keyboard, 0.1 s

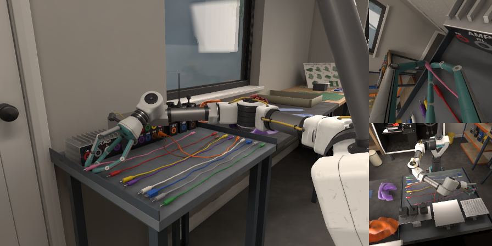R -276 328 696, -55 55 -63, 36 84 41, 11, tips 0 -23 200, 5 3 200, -6 4 200. Base. Camera 357, 0 26 97, 100 0 0

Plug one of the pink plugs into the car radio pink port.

> x11 thumb 0 2 -1 index 1 1 -1 middle -2 0 -1
